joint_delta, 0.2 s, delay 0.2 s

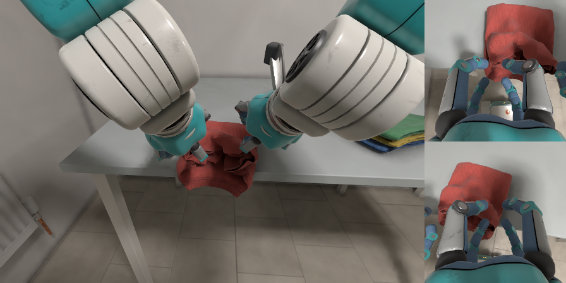R joints 108 22 -128 117 -153 68 98, 482 -83 105, 79 7 -61, -35 -77 -54, 35, tips 0 -24 123, 24 0 123, 0 24 123, -24 0 123. L joints 109 18 -122 113 -139 64 94, 463 46 92, 70 -3 -72, 47 -74 49, 34, tips 0 23 123, 24 0 123, 0 -24 123, -24 0 123. Torso joints 460. Base. Head 0 32. Camera 166 0 275, 85 0 -53, 0 -100 0

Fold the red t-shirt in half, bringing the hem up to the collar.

R511570507431528308353499t500500500i501500500m500500500r500500500 L530530510410706345300501i501500500m500500500r500500500 B500500500
